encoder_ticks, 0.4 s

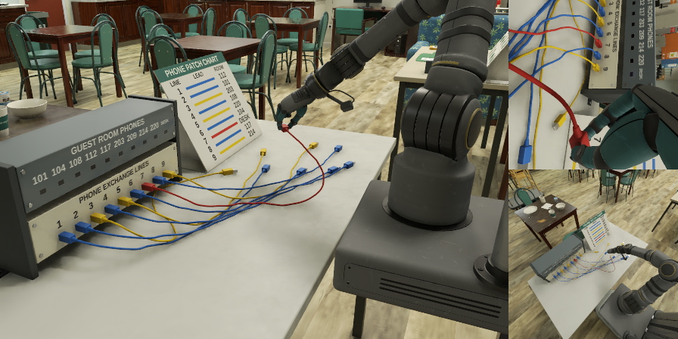R joints 109 30 65 122 38 24 -142, 415 -248 971, 39 -38 -84, 71 71 1, 4, tips 14 27 105, 14 51 106, 5 38 53. Torso joints 571. Base. Camera 48 768 1312, 37 -84 -39, -91 -40 0
3283,2390,2790,3436,2484,2317,436,4,14,27,105,14,51,106,5,38,53,571,0,0,2048

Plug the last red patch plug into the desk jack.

3071,2428,2743,3326,2382,2423,482,0,16,38,102,15,41,102,5,38,53,571,0,0,2048
